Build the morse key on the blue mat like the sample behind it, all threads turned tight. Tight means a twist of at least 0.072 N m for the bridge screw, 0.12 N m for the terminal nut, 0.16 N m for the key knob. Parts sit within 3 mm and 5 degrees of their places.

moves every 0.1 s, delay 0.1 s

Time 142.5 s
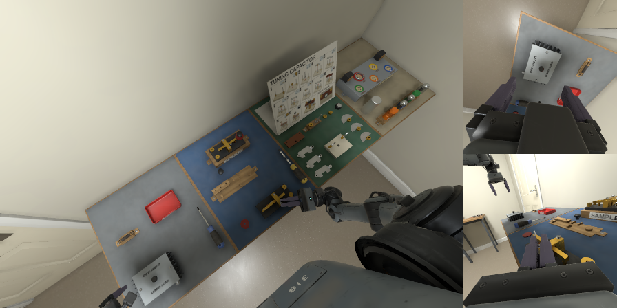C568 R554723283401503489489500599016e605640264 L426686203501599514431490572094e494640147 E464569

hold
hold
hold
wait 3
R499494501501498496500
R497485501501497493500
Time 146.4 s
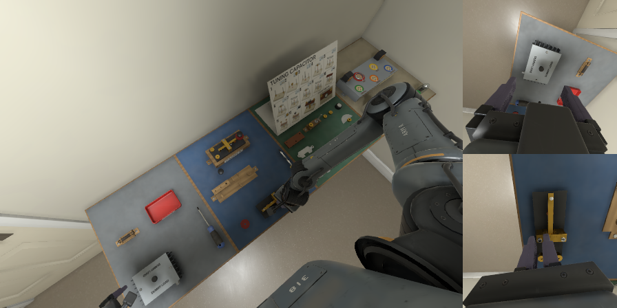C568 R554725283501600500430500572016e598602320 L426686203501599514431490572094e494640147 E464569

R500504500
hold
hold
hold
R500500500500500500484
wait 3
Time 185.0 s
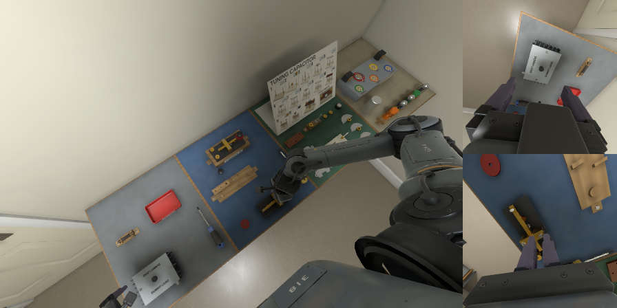C568 R548720292501600500462500593016e612611306 L426686203501599514431490572094e494640147 E464569

R499507500500487500500
hold
hold
hold
hold
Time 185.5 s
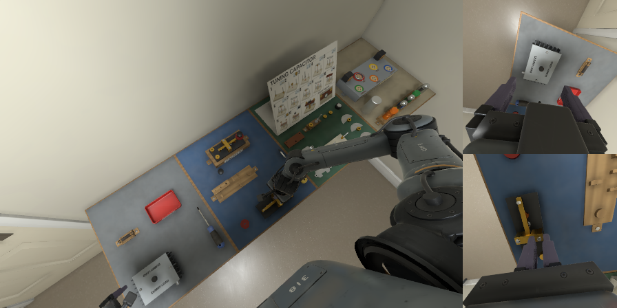C568 R547723292501600500441500581016e611612306 L426686203501599514431490572094e494640147 E464569

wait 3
R501506500
R501512499
R500509499
hold
R500500501
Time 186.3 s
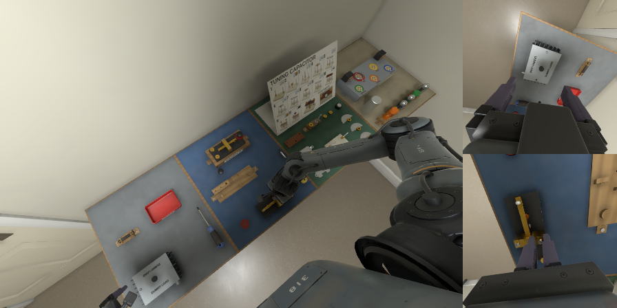C568 R548726292501600500441500581016e610613306 L426686202501599514431490572094e494640147 E464569

hold
hold
hold
R500500500500500501484
hold
hold
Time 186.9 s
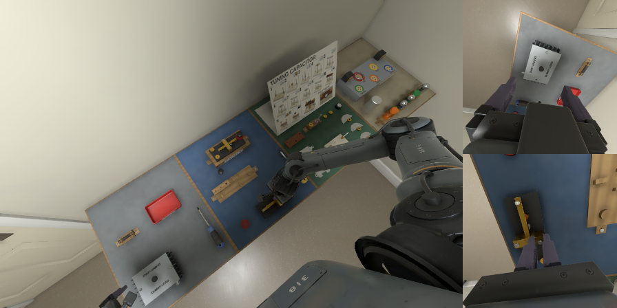C568 R548726292500600500441500581016e610613306 L426686203501599514431490572094e494640147 E464569

hold
hold
hold
hold
hold
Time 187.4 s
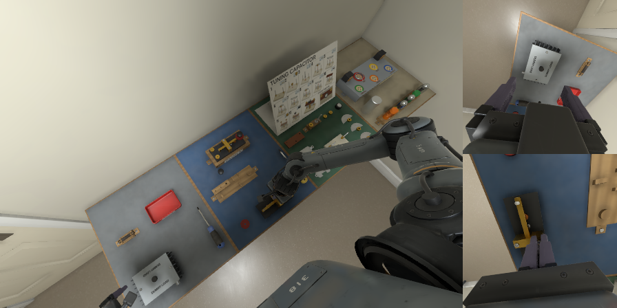C568 R547726292500600500441499581007e610613306 L426686203501599514431490572094e494640147 E464569

R500500500499512499500
R500500500499534499500
R500500500500550500500
R500500500501554500500
R500500500500554500500
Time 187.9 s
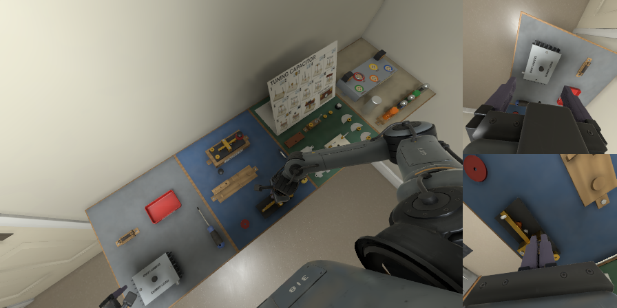C568 R547726292500600500492500600007e611615303 L426686203501599514431490572094e494640147 E464569

R500500500500555500500
R500500500500555500500
R500500499500554500500
R500500499500554500500
R500500499500555500500
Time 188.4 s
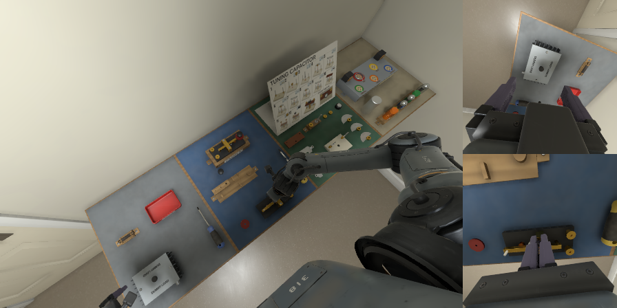C568 R547726292500600500582500557007e614618298 L426686203501599514431490572094e494640147 E464569

R500500499500555499500
R500500499500555499500
R500500499500555500500
R500499499500554500500
R500499499500554500500
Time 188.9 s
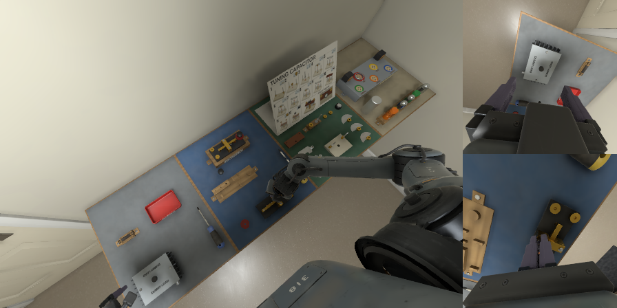C568 R548726292500600500590500457007e617622290 L426686203501599514431490572094e494640147 E464569

R500499499500555500500
R500499499500555500500
R500499499500554500500
R499499499500554500500
R499499500500555500500
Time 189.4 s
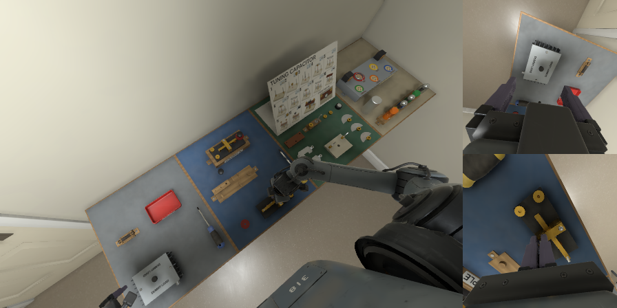C568 R548726292500600500509500400007e618627278 L426686203501599514431490572094e494640147 E464569

R499499500500555500500
R499499500500554500500
R499499500500554500500
R499499500500555500500
R499499500500555500500
